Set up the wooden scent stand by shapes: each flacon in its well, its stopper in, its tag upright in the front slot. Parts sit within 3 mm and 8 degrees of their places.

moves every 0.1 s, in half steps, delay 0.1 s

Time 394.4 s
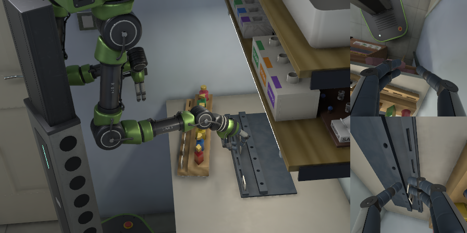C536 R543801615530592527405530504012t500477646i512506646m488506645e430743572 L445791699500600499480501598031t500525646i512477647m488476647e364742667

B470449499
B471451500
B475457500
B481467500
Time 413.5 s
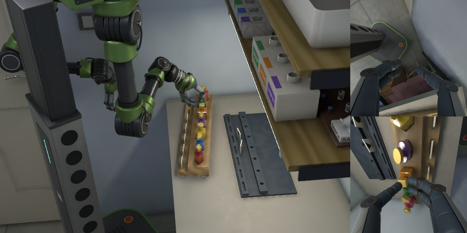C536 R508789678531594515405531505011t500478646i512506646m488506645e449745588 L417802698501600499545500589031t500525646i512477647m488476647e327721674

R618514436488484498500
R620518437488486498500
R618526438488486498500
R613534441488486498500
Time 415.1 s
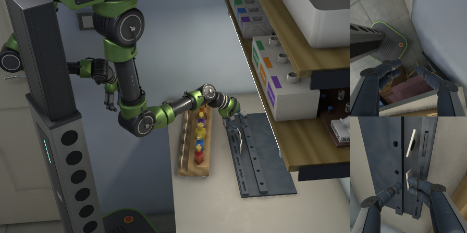C536 R548809656530595506407531482011t500478646i512506646m488506645e453745592 L417801698501600499545500589031t500525646i512477647m488476647e327721674

R493538502
R496534501
R498522499
hold
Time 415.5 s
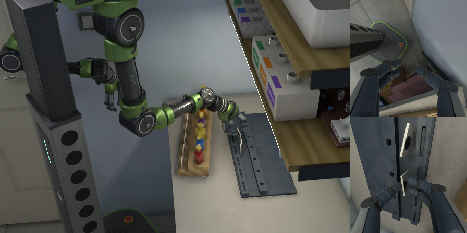C536 R547815656530595505406531483011t500478646i512506646m488506645e454745593 L417801698501600499545500589031t500525646i512477647m488476647e327721674

hold
hold
Rt500507500i500495497m500494497
Ri500494497
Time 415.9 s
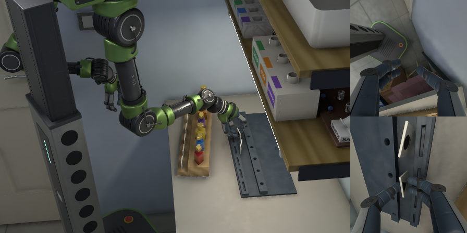C536 R547816656530595505406531483011t500478646i512506646m488506645e454745593 L417801698501600499545500589031t500525646i512477647m488476647e327721674

Ri500494497m500495497
Ri500496497m500497497
Rt500503499i500495497m500497497
Rt500504499i500495497m500496497
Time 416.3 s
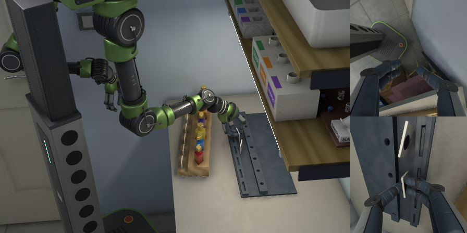C536 R547816656530595505406531483001t500483646i512501642m488501642e454745593 L417801698501600499545500589031t500525646i512477647m488476647e327721674

Rt500506498i500494496m500494496
Rt500507498i500493496m500493496
Rt500508497i500493496m500492495
Ri500492495m500492495
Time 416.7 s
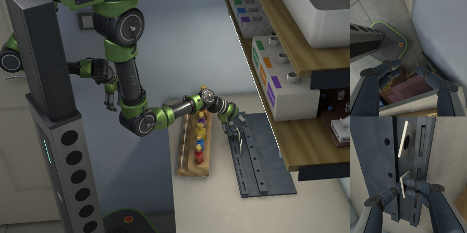C536 R547816656530595505406531483000t500483646i512500641m488500641e454745593 L417801698501600499545500589031t500525646i512477647m488476647e327721674

hold
hold
R501482498
R498462499
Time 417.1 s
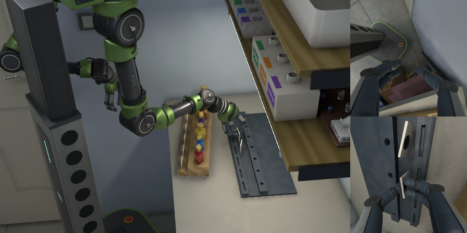C536 R547816656530595505406531483000t500483646i512499641m488499640e454745593 L417801698501600499545500589031t500525646i512477647m488476647e327721674

R497432501498502499500
R492408504498504499500
R483392513496506499500
R467390526496508499500
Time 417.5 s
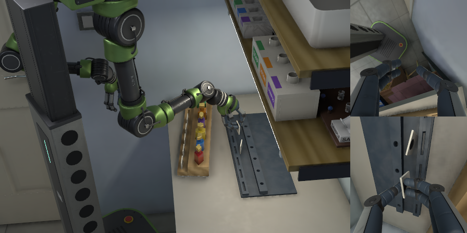C536 R547804657531595504406531484000t500483646i512499641m488499640e453745592 L417801698501600499545500589031t500525646i512477647m488476647e327721674

R450406544496508501500
R434424559496508501500
R416448574496510501500
R403464586496512501500
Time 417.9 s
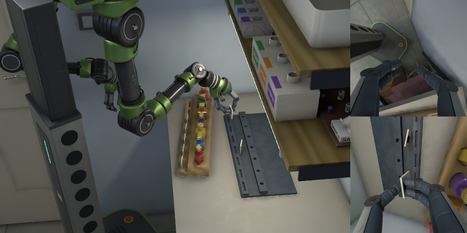C536 R538789664531595500406531487000t500483646i512499641m488499640e453745593 L417801698501600499545500589031t500525646i512477647m488476647e327721674

R397478593494512500500
R393482596494512500500
R393486596494512500500
R394488594496512501500
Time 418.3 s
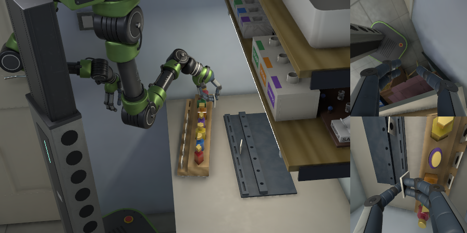C536 R521785680532595495405532493000t500483646i512499641m488499640e455744600 L417802698501600499545500589031t500525646i512477647m488476647e327721674

R398496589496512501500
R404506584496510501500
R416530574496510501500
R429552562496508501500
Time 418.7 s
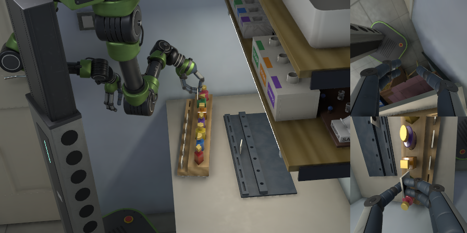C536 R505785695532594490405532498000t500483646i512499641m488499640e455741614 L417802698501600499545500589031t500525646i512477647m488476647e327721674

R448580543496508501500
R466594528497508501500
R483596513497506501500
R494584504
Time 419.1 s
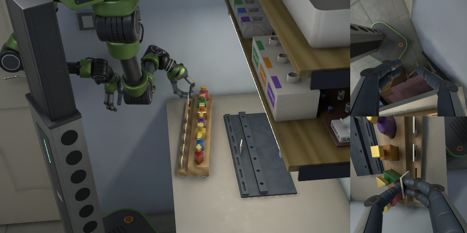C536 R496798703532594486405532502000t500483646i512499641m488499640e453737626 L417802698501600499545500589031t500525646i512477647m488476647e327721674

R498564499500502500500
R499544497
R499524497
hold
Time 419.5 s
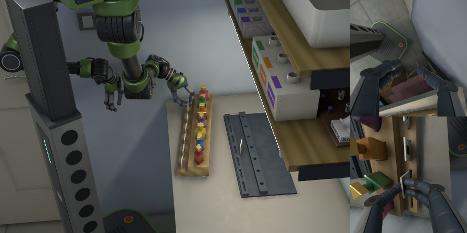C536 R496809703532594485405532503000t500483646i512499641m488499640e454735631 L417802698501600499545500589031t500525646i512477647m488476647e327721674

hold
hold
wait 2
R501500498
R501504498501502496500
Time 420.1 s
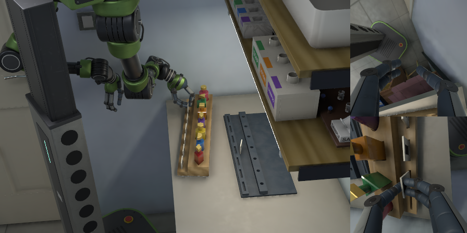C536 R496810703532594485405532503000t500483646i512499641m488499640e454735631 L417802698501600499545500589031t500525646i512477647m488476647e327721674

R503508499502502494500
R501510498
R500510500
R501506503
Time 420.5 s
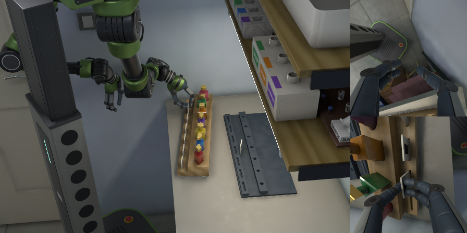C536 R496811703534593485406535504000t500483646i512499641m488499640e453734632 L417802698501600499545500589031t500525646i512477647m488476647e327721674

R501506503504500499500
R501506498511500500500
R498510493515500499500
R500510489520500499500
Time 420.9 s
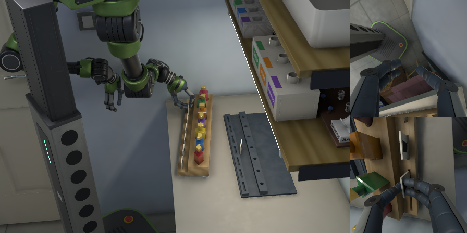C536 R496812704534593488406535505000t500483646i512499641m488499640e453734632 L417802698501600499545500589031t500525646i512477647m488476647e327721674

R500512489518500498500
R499510491
R499510496
hold
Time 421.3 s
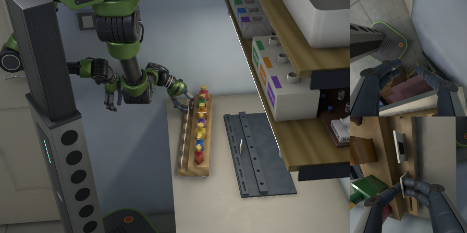C536 R496814702535594496407535509000t500483646i512499641m488499640e453737626 L417801698501600499545500589031t500525646i512477647m488476647e327721674

hold
hold
Rt500496500i500504503m500504503
Rt500494499i500507504m500507504
Ri500509504m500509504
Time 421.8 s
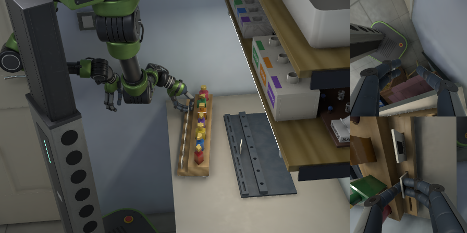C536 R496815703535594497407535509000t500482646i512499641m488499640e453737626 L417802698501600499545500589031t500525646i512477647m488476647e327721674

Rt500494499i500508504m500507504
Rt500498500i500503502m500503502
Rt500500501i500500501
Rt500502501m500499500
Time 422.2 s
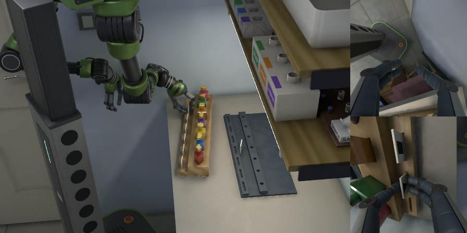C536 R496815703535594496407535509014t500476645i512508646m488507645e453737626 L417802698501600499545500589031t500525646i512477647m488476647e327721674

Rt500502502
Rt500501501i500499500
Rt500500499
Rt500500499
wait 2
R499496497
R501490498
R501474498
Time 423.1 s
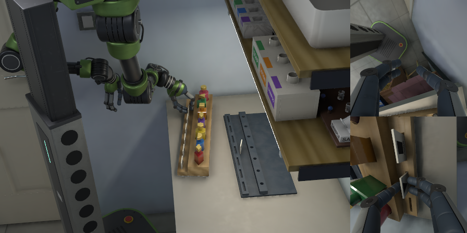C536 R496815703535594496407535509011t500478645i512506646m488507645e453737626 L417802698501600499545500589031t500525646i512477647m488476647e327721674

R501458496
R502430494502500501500
R503408491502502501500
R513394481504502499500
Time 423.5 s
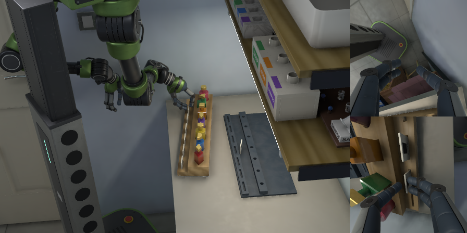C536 R496809703535594497407535509011t500478645i512506646m488507645e453738624 L417802698501600499545500589031t500525646i512477647m488476647e327721674

R525398466504504499500
R541416445504504499500
R559436425504504501500
R572464407504504501500
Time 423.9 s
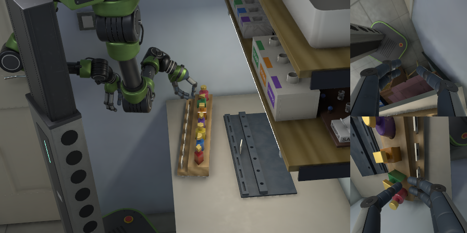C536 R499792698534594499407534511011t500478645i512506646m488507645e453741616 L417802698501600499545500589031t500525646i512477647m488476647e327721674

R582486396504506499500
R587502389504506499500
R589508388507506498500
R589510388506506500500
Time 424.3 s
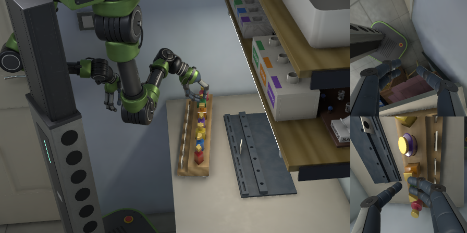C536 R512788682533594500407533515011t500478645i512506646m488507645e454744602 L417802698501600499545500589031t500525646i512477647m488476647e327721674

R587510387506506500500
R587510387506506500500
R587512387507506498500
R589516388505506498500
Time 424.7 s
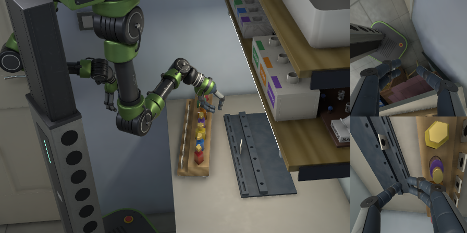C536 R527790664532595503407531519011t500478645i512506646m488507645e451745590 L417801698501600499545500589031t500525646i512477647m488476647e327721674

R586524391505506498500
R578540402
R564558417504504499500
R547568440
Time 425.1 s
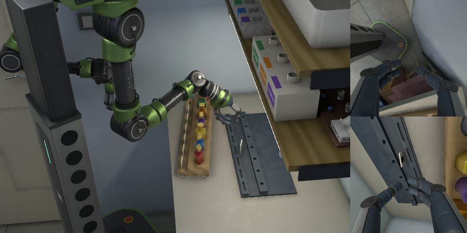C536 R542794645533594505408531523011t500478645i512506646m488507645e447745586 L417801698501600499545500589031t500525646i512477647m488476647e327721674

R528570463503502499500
R515558482
R505544493
R501524498
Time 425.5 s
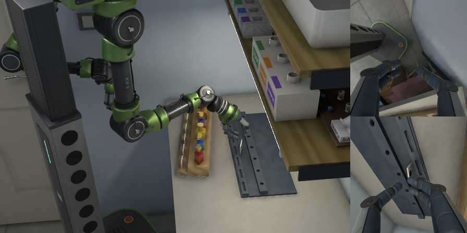C536 R548805637533594506408530525011t500478645i512506646m488507645e447745586 L417801698501600499545500589031t500525646i512477647m488476647e327721674

hold
hold
hold
R498516499500502500500
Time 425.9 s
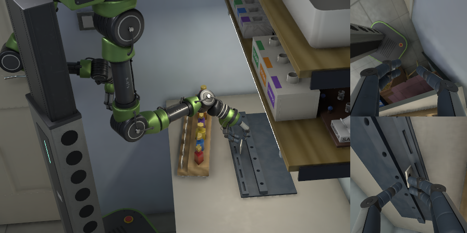C536 R548808637533594506408531525011t500478645i512506646m488507645e447745586 L417801698501600499545500589031t500525646i512477647m488476647e327721674

R497532501500504500500
R497542501
R497538501
R498526499
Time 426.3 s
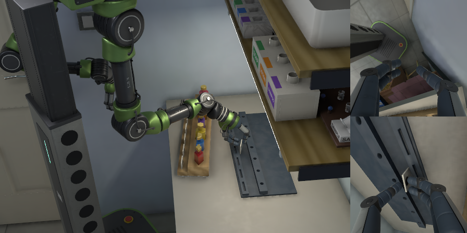C536 R548813637533594506408531526011t500478645i512506646m488507645e448745587 L417801698501600499545500589031t500525646i512477647m488476647e327721674

hold
hold
hold
Rt500506500i500495497m500493496
Ri500494497
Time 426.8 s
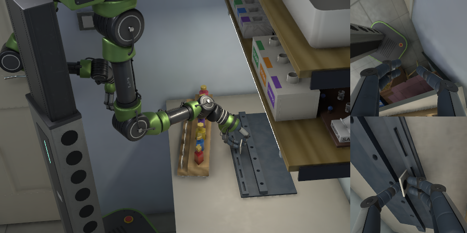C536 R548816637533594505409531526011t500478645i512506646m488507645e448745587 L417801698501600499545500589031t500525646i512477647m488476647e327721674

Rm500493496
Ri500496497m500495497
Rt500504500i500496497m500494496
Rt500505499i500495497m500493496
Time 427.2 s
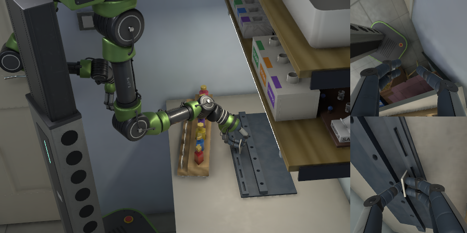C536 R548816637533594506408531526001t500482646i512501643m488500641e448745587 L417801698501600499545500589031t500525646i512477647m488476647e327721674

Rt500507498i500495496m500493495
Rt500509497i500494496m500492495
Rt500510497i500493496
Rt500511496i500493495m500492495
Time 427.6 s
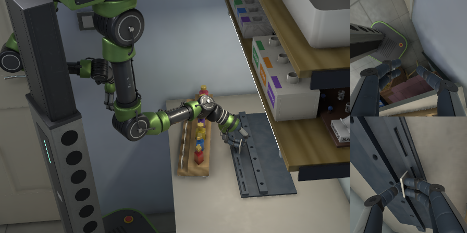C536 R548816637533594506408531526000t500483646i512499641m488498640e448745587 L417801698501600499545500589031t500525646i512477647m488476647e327721674

hold
hold
R500482500
R499466504
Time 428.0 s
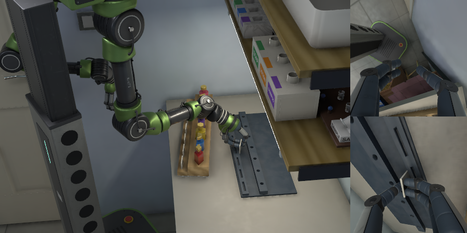C536 R548816637533594506408531526000t500483646i512499640m488498640e448745587 L417801698501600499545500589031t500525646i512477647m488476647e327721674

R489448524
R479440548497498501500
R465440579
R457444603497496501500
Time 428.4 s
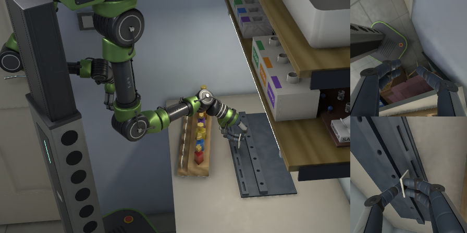C536 R546809641533594505408531526000t500483646i512499640m488498640e448745587 L417801698501600499545500589031t500525646i512477647m488476647e327721674

R451452618496496501500
R449456624496494501500
R448460626496494501500
R448460626496494501500
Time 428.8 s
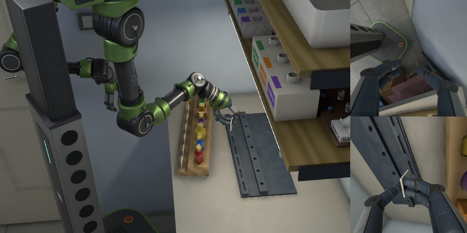C536 R539800659533594504408531523000t500483646i512499640m488498640e453745593 L417801698501600499545500589031t500525646i512477647m488476647e327721674

R447460625495494502500
R447458625495494502500
R447458625495494502500
R447460625495494502500
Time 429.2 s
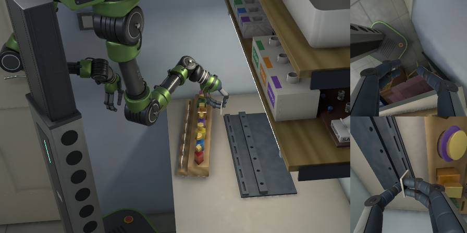C536 R530793681533594502407532519000t500483646i512499640m488498640e458743606 L417801698501600499545500589031t500525646i512477647m488476647e327721674

R447460625495492502500
R445460623496492501500
R438460618496492501500
R427464610496494501500
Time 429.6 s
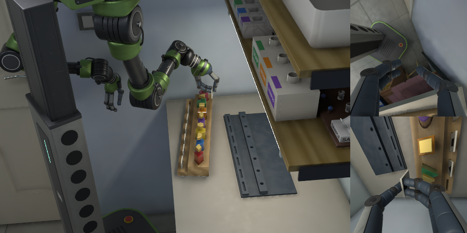C536 R522787702532595500406532514000t500483646i512499640m488498640e461738623 L417802698501600499545500589031t500525646i512477647m488476647e327721674

R413474588496494501500
R404488561496496501500
R409522533496496501500
R424558515496496501500
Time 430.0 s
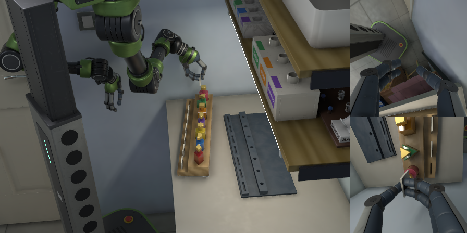C536 R508783719532595498406533510000t500483646i512499640m488498640e458731637 L417802699501600499545500589031t500525646i512477647m488476647e327721674

R449592505497496501500
R470608502497496501500
R485604499497496501500
R496588499
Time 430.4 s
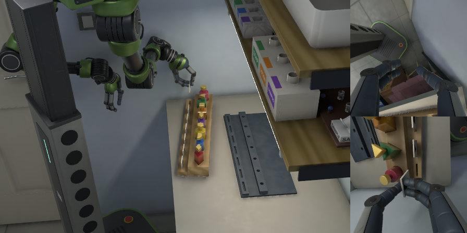C536 R498795721533594496406533507000t500483646i512499640m488498640e455729641 L417802698501600499545500589031t500525646i512477647m488476647e327721674

R499566497499498502500
R501544498
R499522497
hold
